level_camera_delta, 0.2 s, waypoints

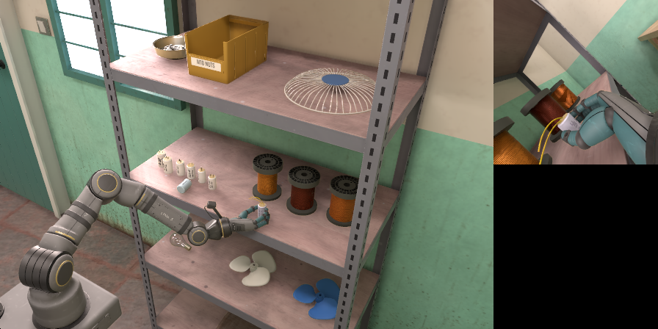R 45 905 1095, 61 -7 79, 79 -1 -62, 21, tips 13 22 104, 18 56 105, 3 57 105. Camera 937, 0 55 83, 100 0 0

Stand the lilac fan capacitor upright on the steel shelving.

R499500499499501500499t500499500i500501500m500501500
